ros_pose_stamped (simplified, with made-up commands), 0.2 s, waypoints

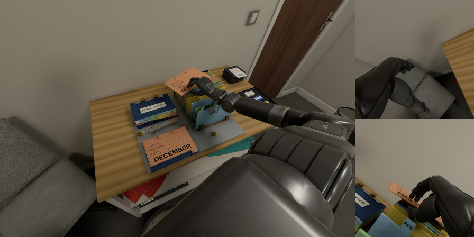R 480 -474 185, 77 9 -63, 63 7 78, 18, tips 15 30 124, 23 63 125, 6 64 125, -10 40 66, -22 39 59. L 524 172 441, 0 0 -100, -100 0 0, 96, tips 15 12 123, 21 -106 124, 4 -106 125, -13 -107 122, -28 -104 102. Base. Head -38 50. Camera 52 -49 663, 50 -40 -77, -62 -79 0
right_pose: {position: {x: 0.4799, y: -0.4745, z: 0.1855}, orientation: {x: 0.601, y: 0.674, z: 0.320, w: 0.287}}
right_gripper: {position: 0.0181}
right_thumb: {thumb_x: 0.0153, thumb_y: 0.0304, thumb_z: 0.1244}
right_index: {index_x: 0.0235, index_y: 0.0634, index_z: 0.1253}
right_middle: {middle_x: 0.0060, middle_y: 0.0635, middle_z: 0.1253}
right_ring: {ring_x: -0.0101, ring_y: 0.0399, ring_z: 0.0658}
right_little: {little_x: -0.0217, little_y: 0.0393, little_z: 0.0591}
left_pose: {position: {x: 0.5241, y: 0.1722, z: 0.4412}, orientation: {x: -0.707, y: 0.707, z: 0.000, w: 0.000}}
left_gripper: {position: 0.0960}
left_thumb: {thumb_x: 0.0151, thumb_y: 0.0120, thumb_z: 0.1231}
left_index: {index_x: 0.0211, index_y: -0.1057, index_z: 0.1242}
left_middle: {middle_x: 0.0040, middle_y: -0.1062, middle_z: 0.1253}
left_ring: {ring_x: -0.0125, ring_y: -0.1069, ring_z: 0.1215}
left_little: {little_x: -0.0281, little_y: -0.1044, little_z: 0.1022}
base: {forward: 0.0000, left: 0.0000, turn_left: 0.000}
head: {pan: -0.664, tilt: 0.873}

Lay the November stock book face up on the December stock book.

right_pose: {position: {x: 0.4868, y: -0.4741, z: 0.1851}, orientation: {x: 0.601, y: 0.674, z: 0.320, w: 0.287}}
right_gripper: {position: 0.0185}
right_thumb: {thumb_x: 0.0154, thumb_y: 0.0299, thumb_z: 0.1245}
right_index: {index_x: 0.0240, index_y: 0.0628, index_z: 0.1257}
right_middle: {middle_x: 0.0060, middle_y: 0.0630, middle_z: 0.1255}
right_ring: {ring_x: -0.0102, ring_y: 0.0398, ring_z: 0.0657}
right_little: {little_x: -0.0214, little_y: 0.0393, little_z: 0.0587}
left_pose: {position: {x: 0.5244, y: 0.1721, z: 0.4411}, orientation: {x: -0.707, y: 0.707, z: 0.000, w: 0.000}}
base: {forward: 0.0000, left: -0.0002, turn_left: 0.000}
